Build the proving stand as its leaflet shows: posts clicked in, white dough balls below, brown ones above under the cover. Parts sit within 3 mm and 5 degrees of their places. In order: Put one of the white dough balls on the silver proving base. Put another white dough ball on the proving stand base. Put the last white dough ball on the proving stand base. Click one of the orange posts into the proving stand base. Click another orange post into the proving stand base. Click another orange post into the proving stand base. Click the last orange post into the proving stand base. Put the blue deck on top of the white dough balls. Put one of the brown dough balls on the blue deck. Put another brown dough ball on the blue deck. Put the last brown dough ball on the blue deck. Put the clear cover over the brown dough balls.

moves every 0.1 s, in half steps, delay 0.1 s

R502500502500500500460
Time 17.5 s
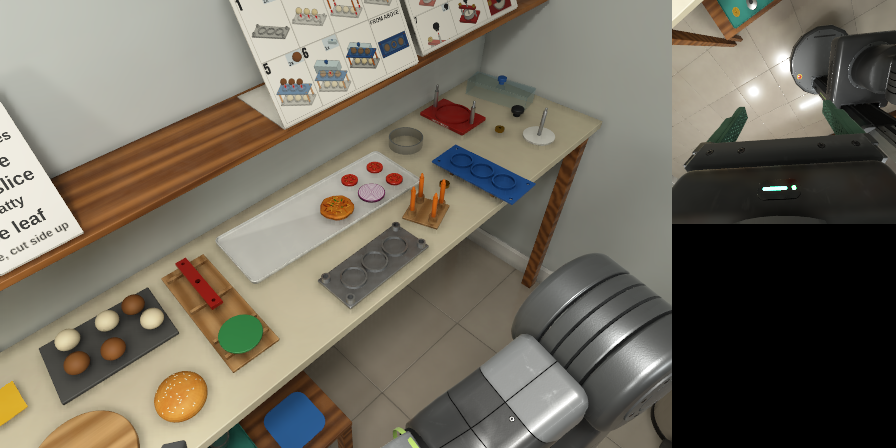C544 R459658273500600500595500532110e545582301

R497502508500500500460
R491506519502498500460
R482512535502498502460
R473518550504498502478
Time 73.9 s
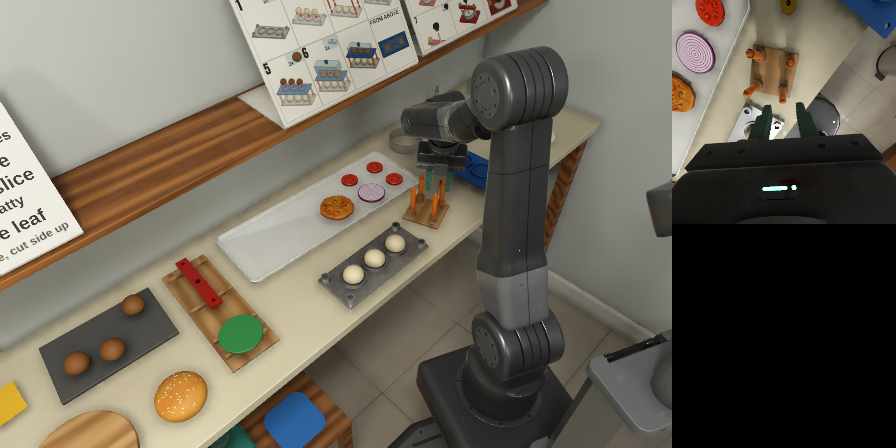C544 R552706484502600509598500480034e556589406

R498554502
R500552502
R500548502500500502500
R500540502
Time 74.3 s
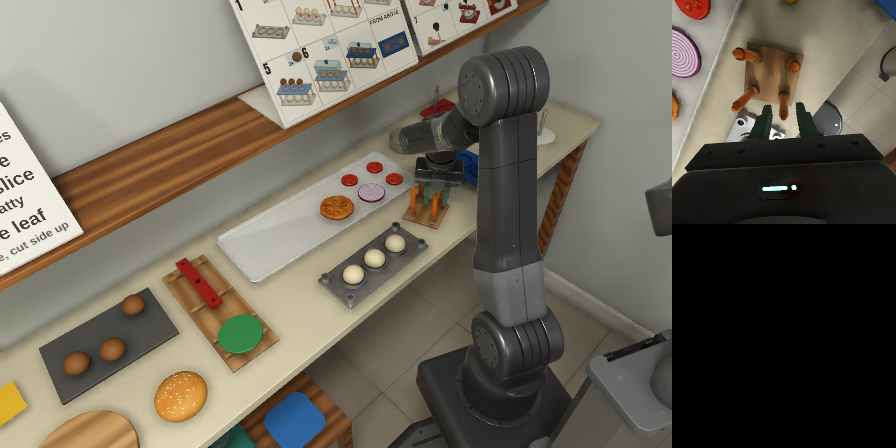C544 R551717485502600508598500480034e554593414

R502530500
R502516498
hold
hold
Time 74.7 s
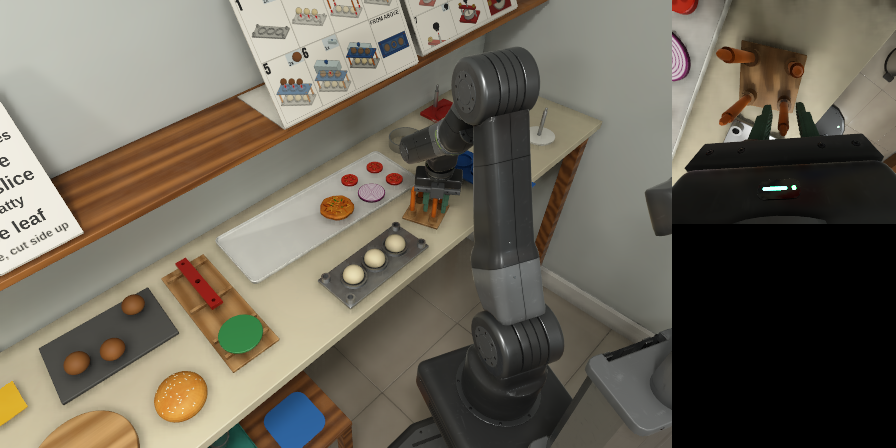C544 R551721485501600509598500480034e553594417

R500498498500500500466
hold
hold
hold
hold
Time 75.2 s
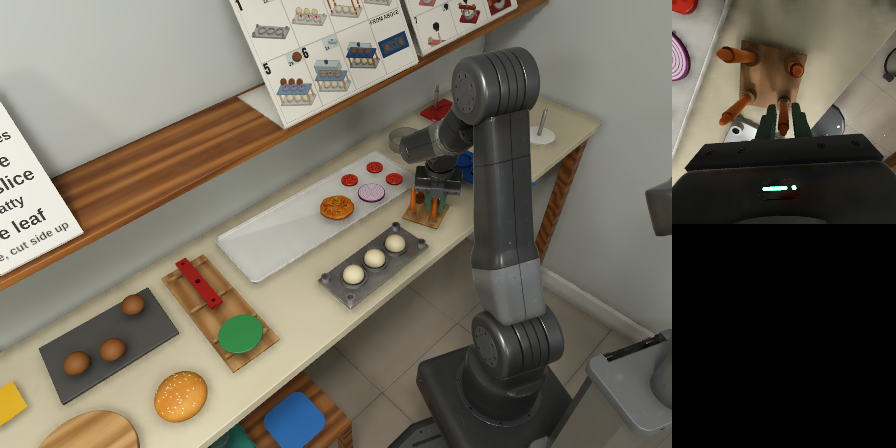C544 R551721485501600508598500480012e553594417

hold
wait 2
R500488498
R500476498
R500468498
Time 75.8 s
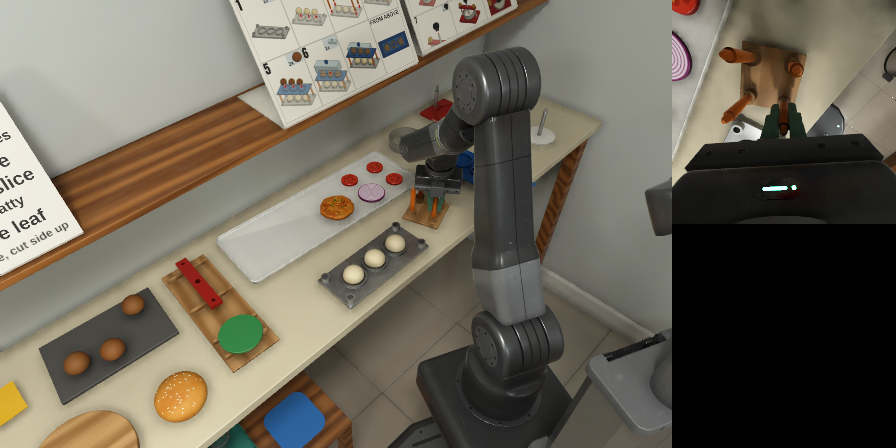C544 R551718485501600509598501480012e554594416

R498466498500498500500
R489468491500496500500
R475470484500492500500
R455476477500486500500
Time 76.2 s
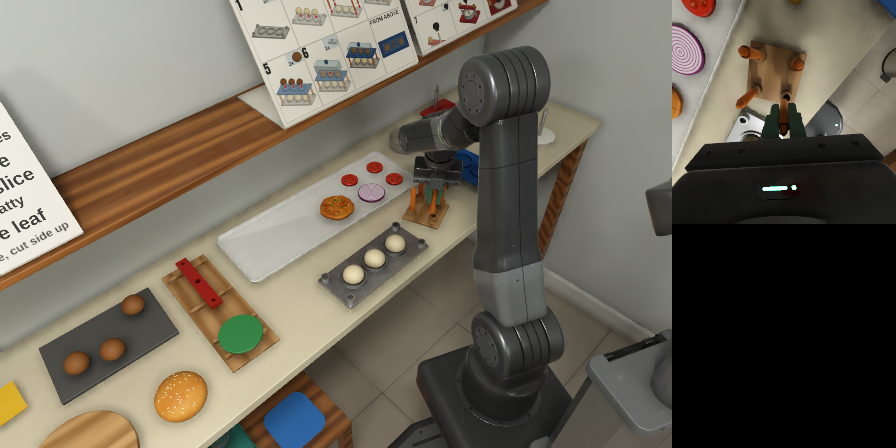C544 R549712484501600509599500484012e554591410

R440480474498480500500
R429488477498478500500
R425494485500478500500
R437506490502482500500
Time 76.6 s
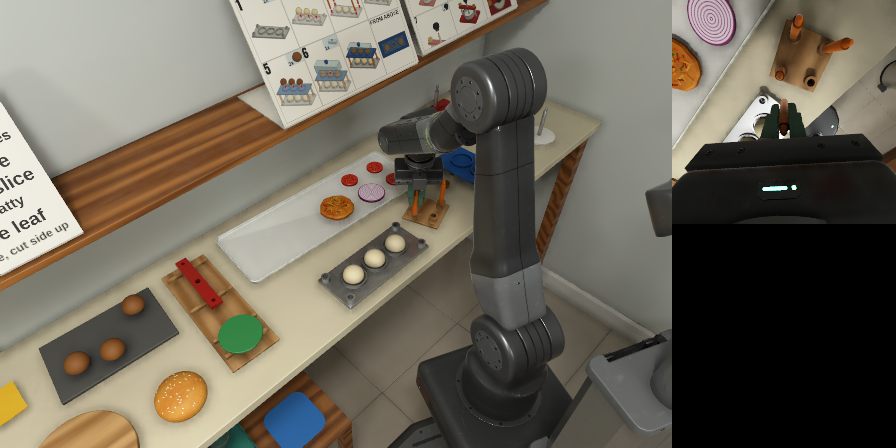C544 R532709479500600508600499501012e549590406

R452516493500486502500
R472524496500492502500
R488524499
R498516498
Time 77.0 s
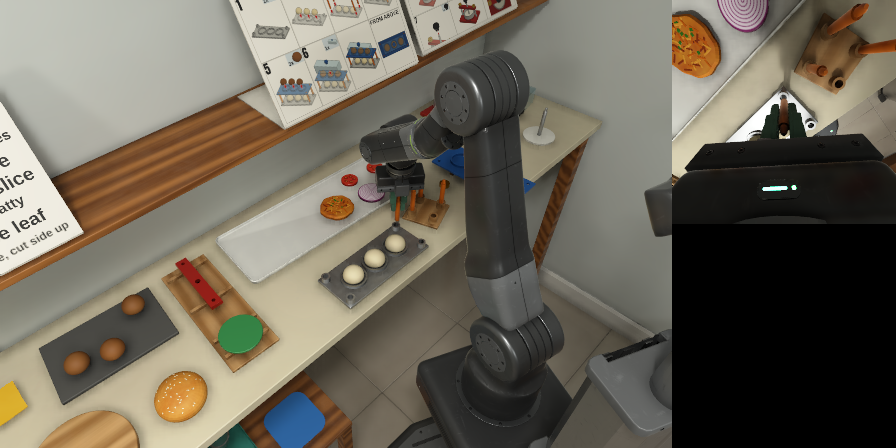C544 R526714479499600508600500506012e545592409

R500508500
hold
hold
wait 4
R502500498
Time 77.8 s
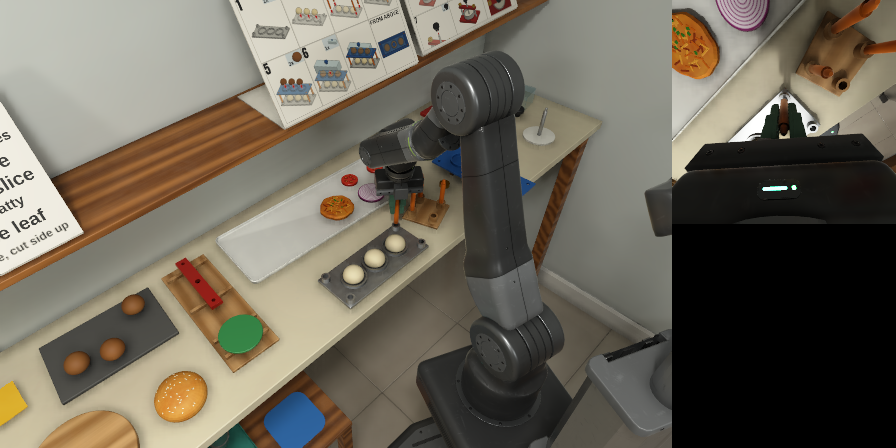C544 R526715479499600508600500506012e545592409

R502504498
R500506498
R500508498
R500510498
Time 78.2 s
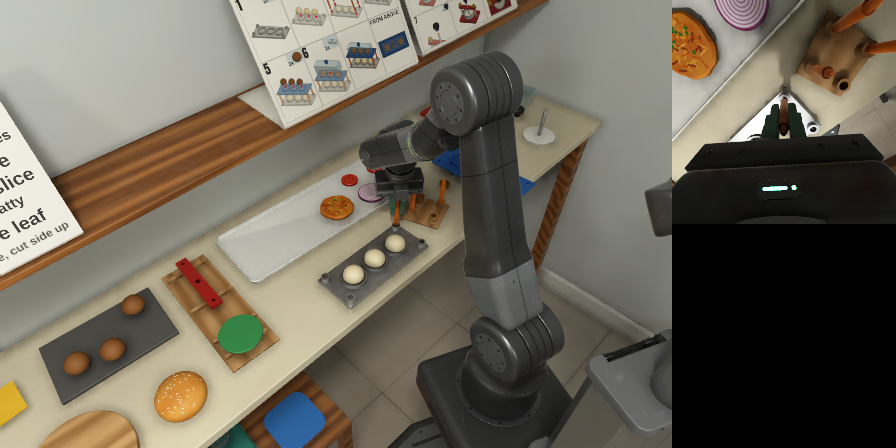C544 R526717479499600508600500506012e544593410

R502510500
R502510500
R502510498
R500510496
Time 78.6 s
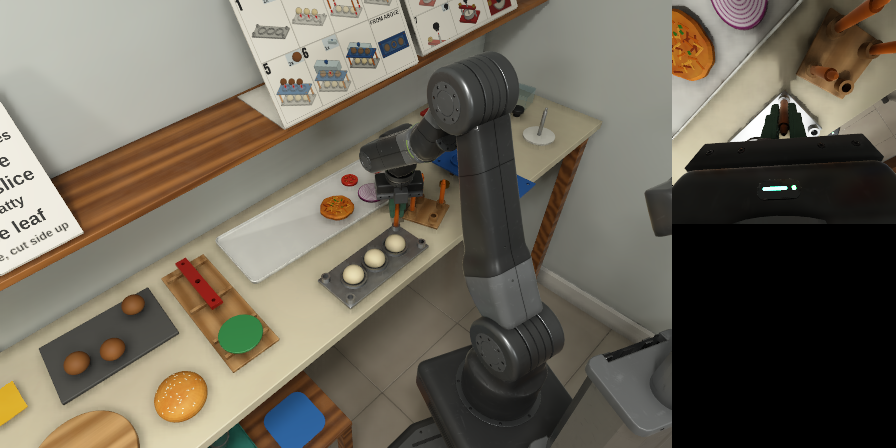C544 R526719479499600508600500506012e544594412

R500510498
R500510498
R502510498
R502514498
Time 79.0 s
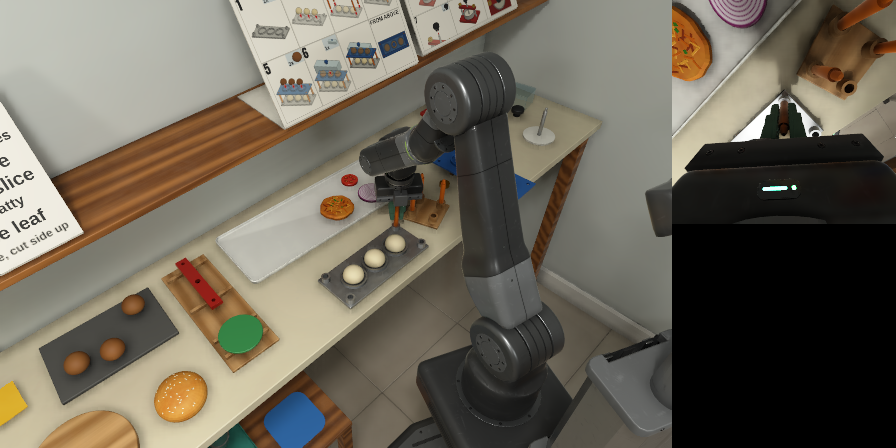C544 R526720479499600509600500506012e543594413

R502520498500500498500
R500498498500500500500
hold
hold
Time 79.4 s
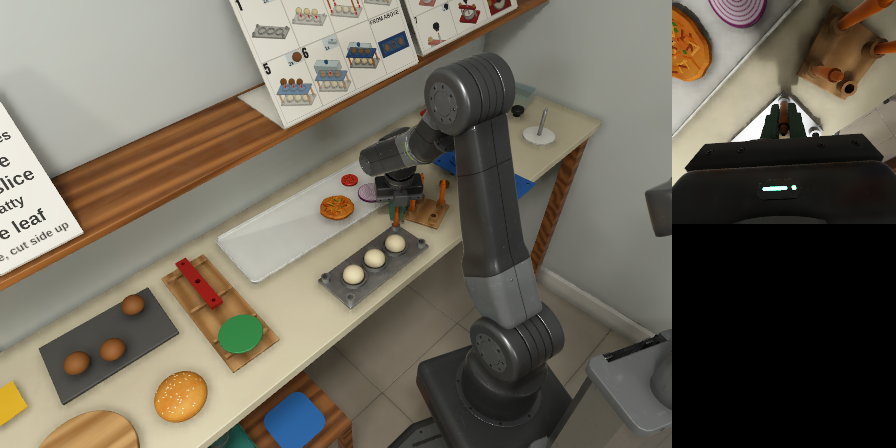C544 R526720479499600509600500506012e543594413

hold
hold
hold
R500496498
R500494498
hold
hold
hold
R500498498
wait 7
R500498498500500500522
hold
hold
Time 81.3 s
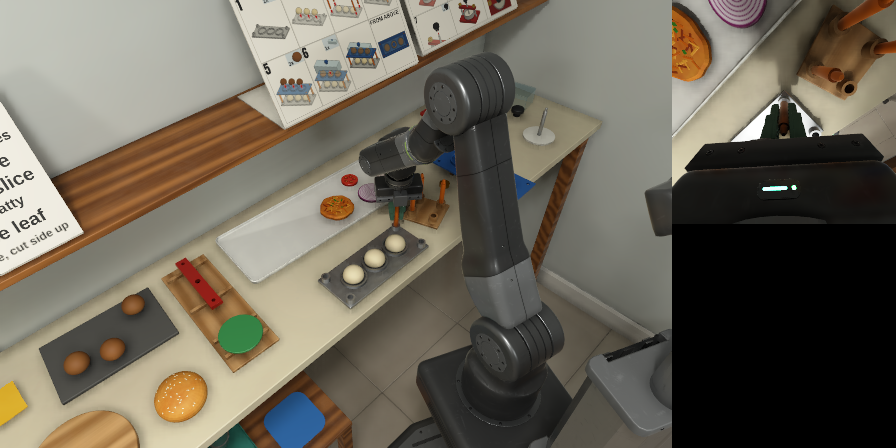C544 R526720479500600508600500506012e543594413

hold
hold
hold
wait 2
R501488508
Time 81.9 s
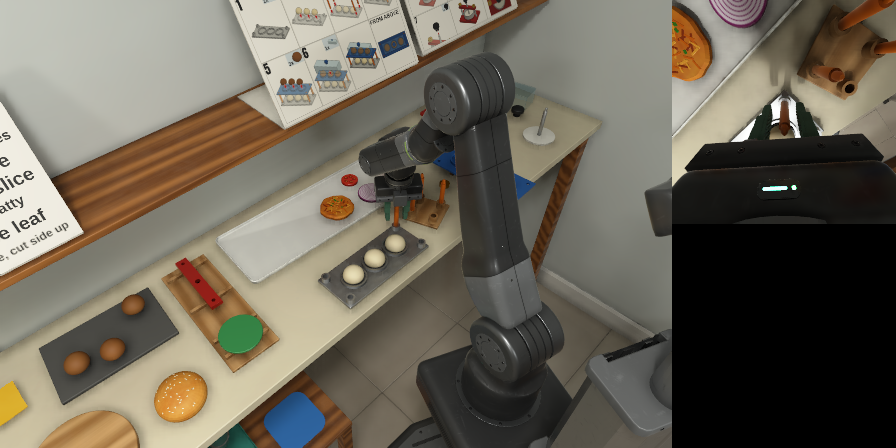C544 R526720479500600508600500506034e543594413

R501472518
R502454526
R504440532
R512430533498500500500
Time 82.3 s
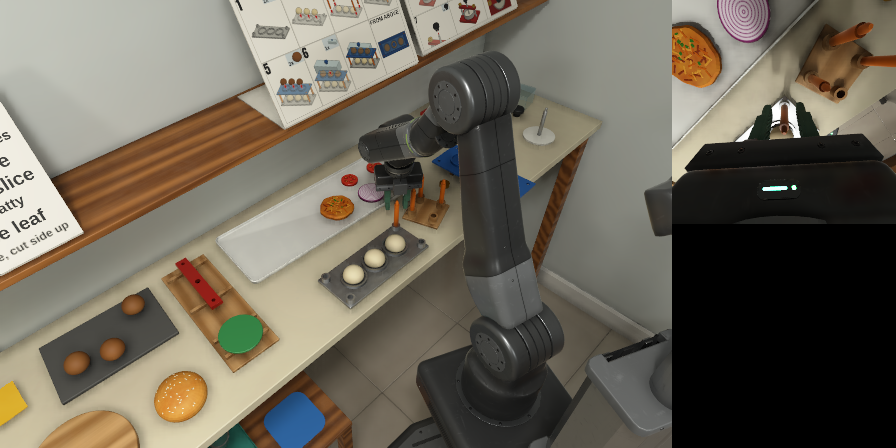C544 R527709486499600508600500506034e545593411

R522426528496500500500
R542436525494500500500
R562452526494500500500
R580472527496500500500
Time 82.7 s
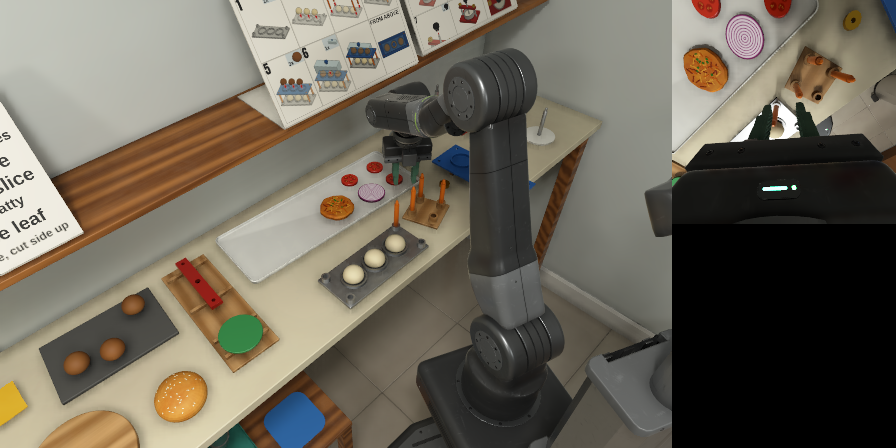C544 R535697491499600504600500506034e551592410

R588486526496500500500
R585498522496500498500
R575506519496500498500
R555510514
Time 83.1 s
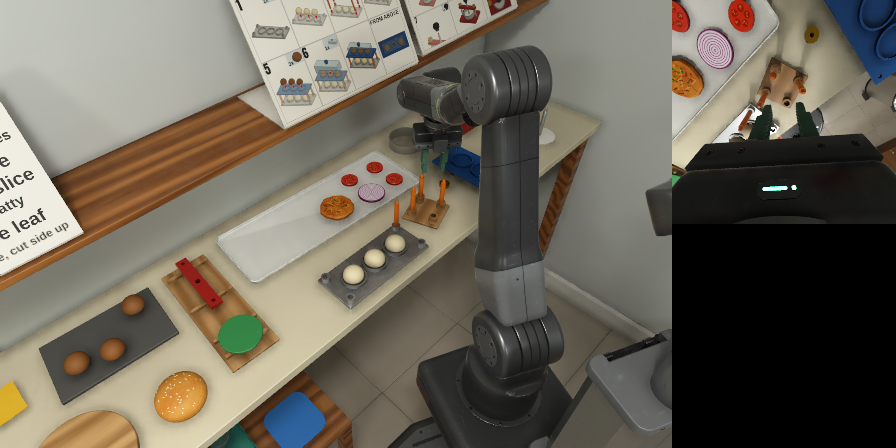C544 R555697497500600501600500506034e557593415

R538512508498500500500
R518510501
R506506498
R500502498
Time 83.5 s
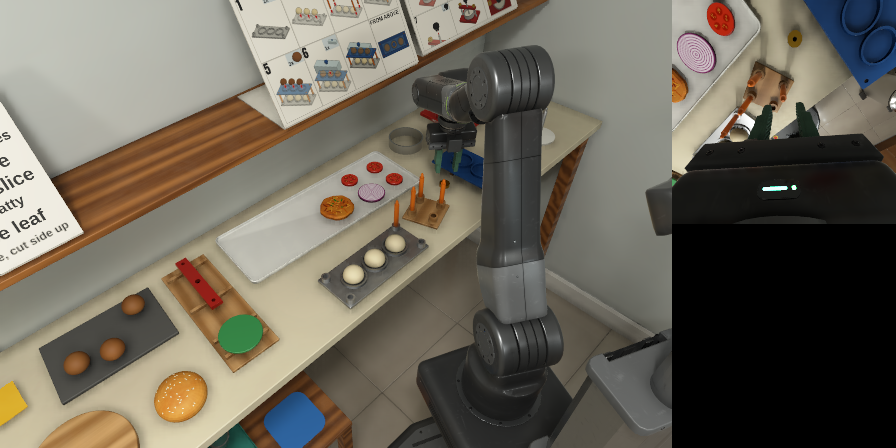C544 R559699498500600500600500506034e558594417

hold
hold
R500498498
hold
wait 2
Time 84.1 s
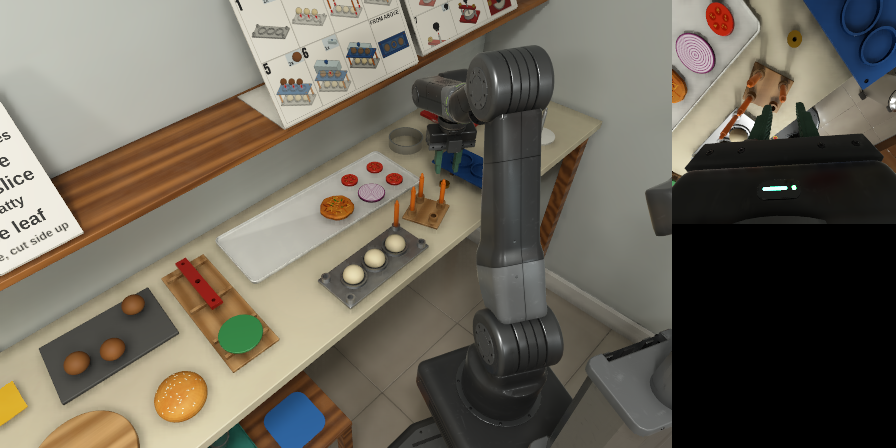C544 R559699498500600500600500506034e558594418

hold
R498522498
R498544498
R498556498
R498556498
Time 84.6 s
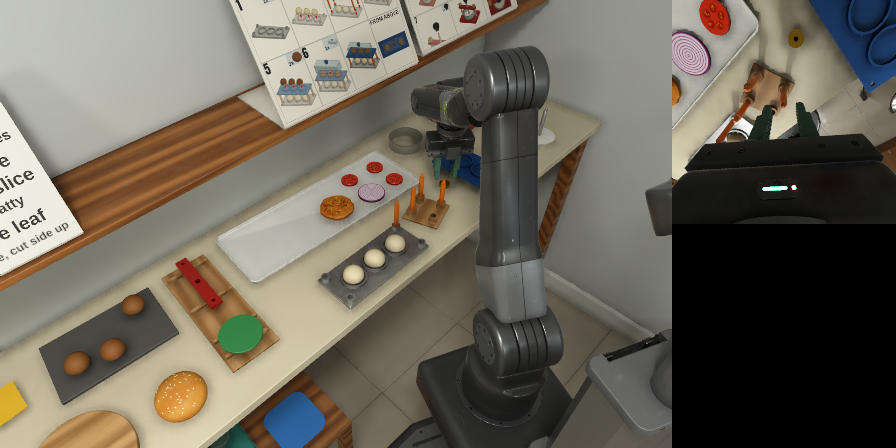C544 R558708498500600500600500506034e557596422

R500554498
R500550496
R500540498
R500530498
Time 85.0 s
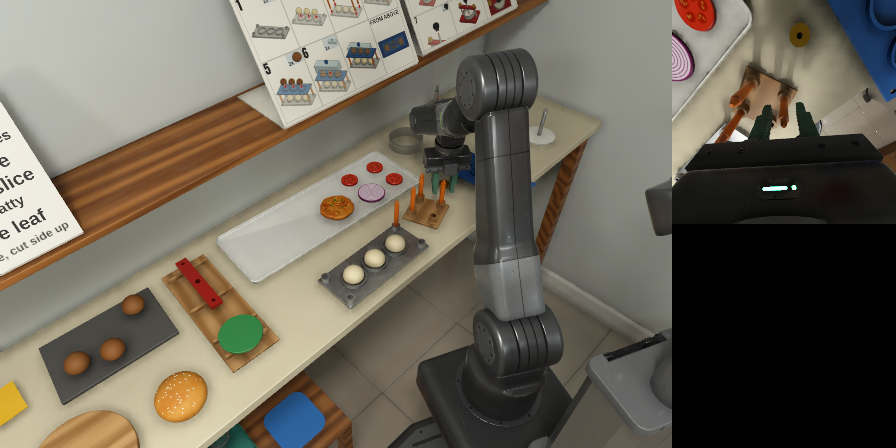C544 R558720498500600500600500506034e556600427

R500516498
hold
hold
R500498498500498500466
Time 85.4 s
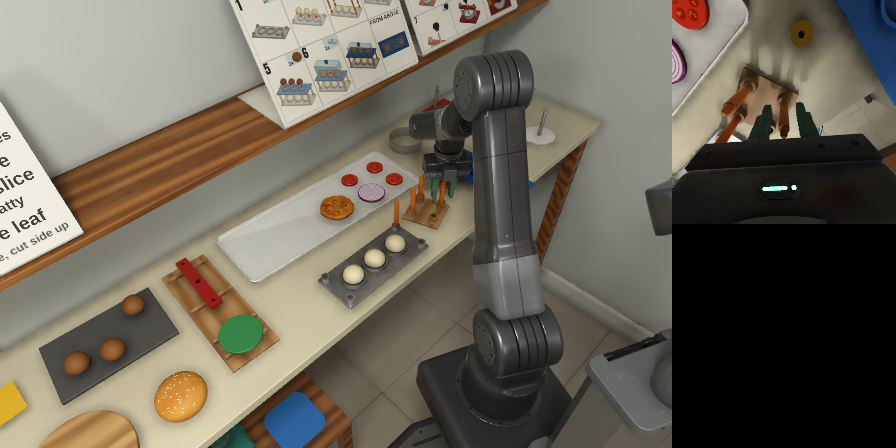C544 R558721498500600500600500507034e556601429

hold
hold
hold
hold
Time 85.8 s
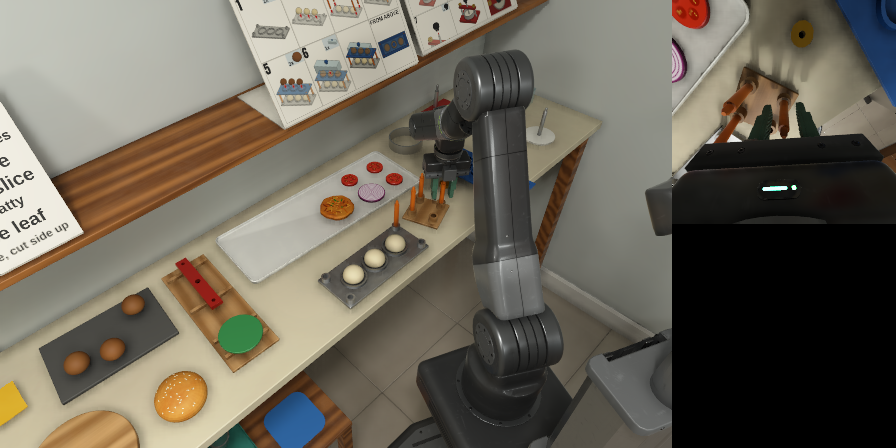C544 R558721498500600500600500507015e556601429

hold
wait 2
R500490498
R500478498
R500468498
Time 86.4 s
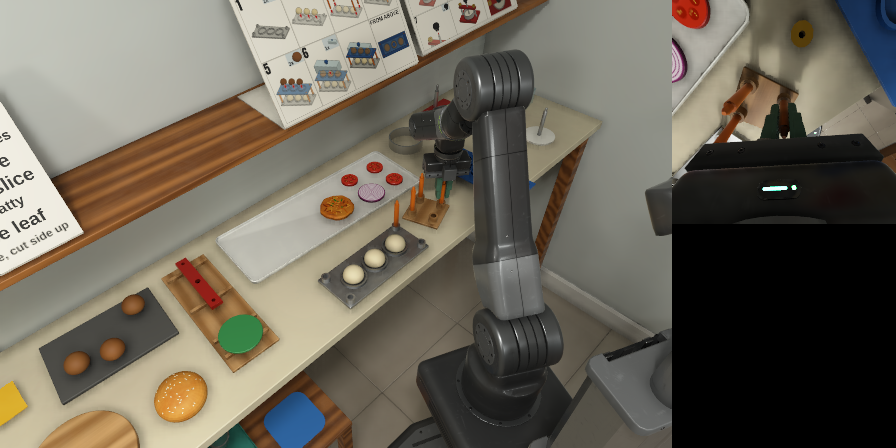C544 R558720498500600500600500507012e556600427

R498466496
R491466485500498500500
R482470473500496500500
R469474454500492500500
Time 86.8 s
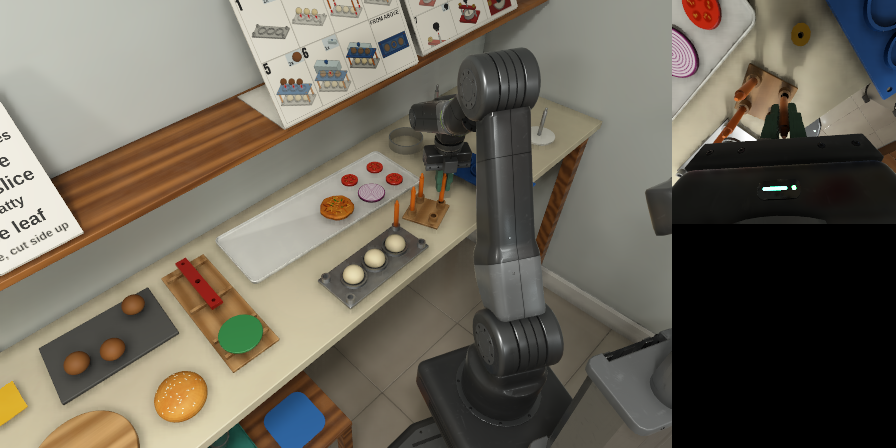C544 R556712495500600500600500509012e556596422

R458478439498488500500
R447480426498486500500
R437482422498486500500
R431484423498484500500
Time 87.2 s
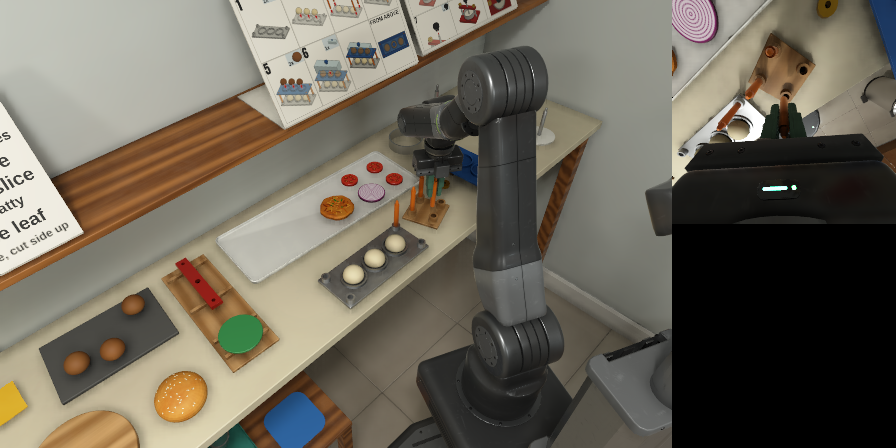C544 R547708482500600500598500517012e553591409

R427486425498484500500
R425488429498484500500
R420490433500484502500
R416494436500484502500
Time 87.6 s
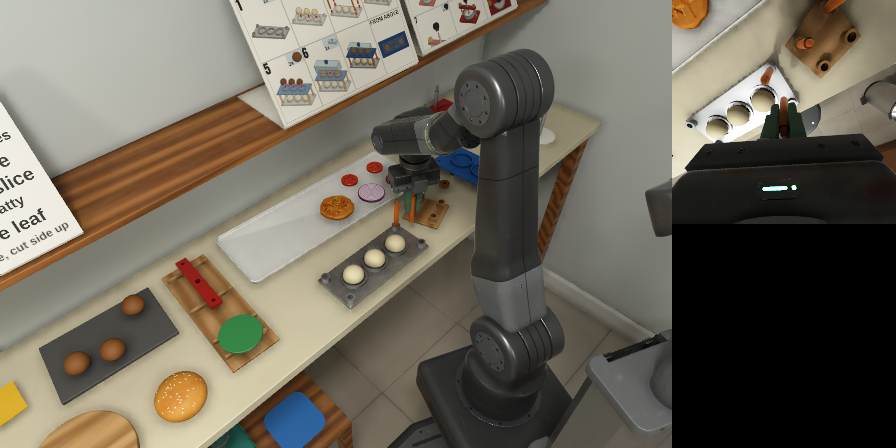C544 R528705465501600499595499531012e550587398

R414496438500484502500
R414500442500484502500
R411502444500484502500
R409504446500486500500
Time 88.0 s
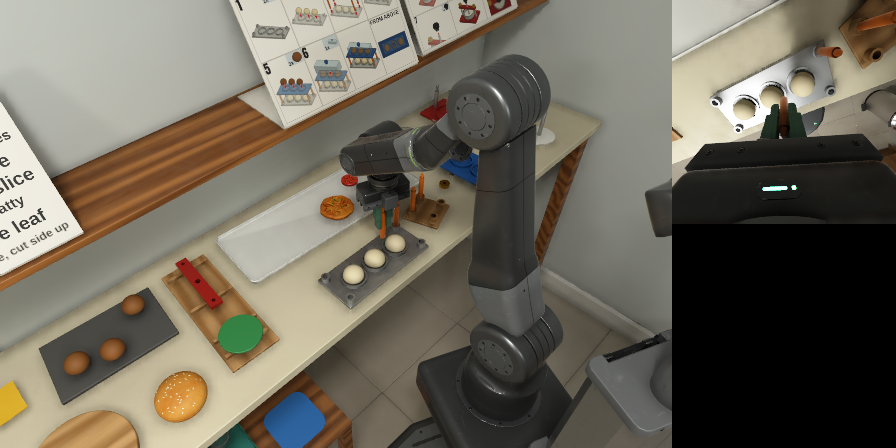C544 R511705453501600500591499541012e545587391

R411508448500486500500
R413512452500486502500
R419516457500486502500
R432524465500488502500
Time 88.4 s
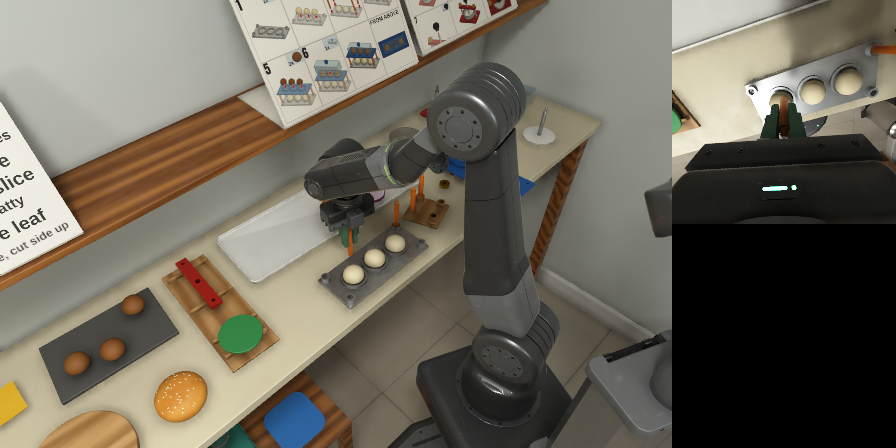C544 R491707442501600500586499551012e537589389

R448530475500492502500
R469530484500496502500
R487526491
R496518498500498502500
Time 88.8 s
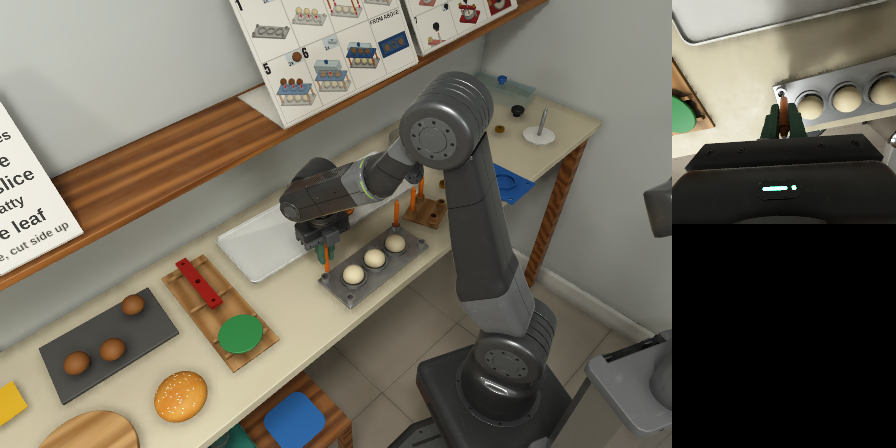C544 R481714437501600500583499555012e529591391

R500508500
R502502500
hold
hold
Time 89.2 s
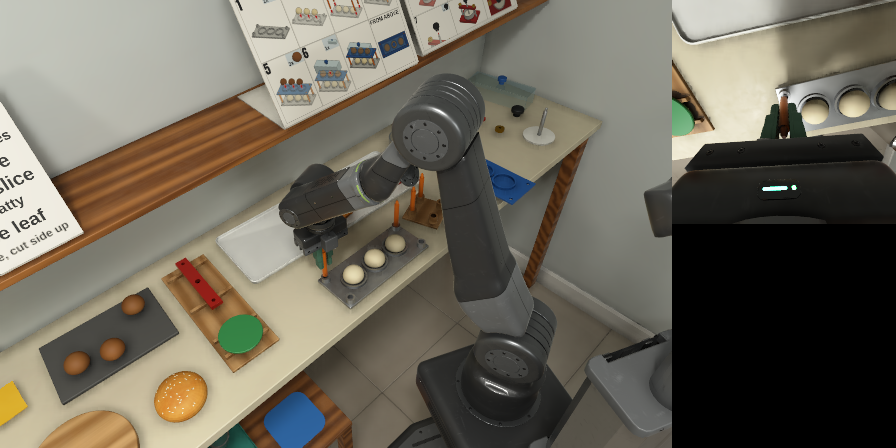C544 R481715437500600500583500556012e529592391

hold
hold
R504500500
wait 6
R502500500
R500502502
R500506502
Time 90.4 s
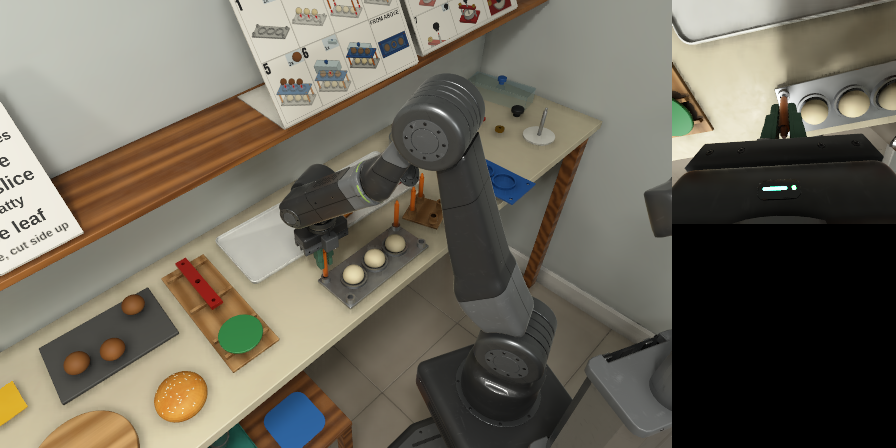C544 R481716437500600500583500556012e528592391

R502508500
R502510500
R502510500
R502510500
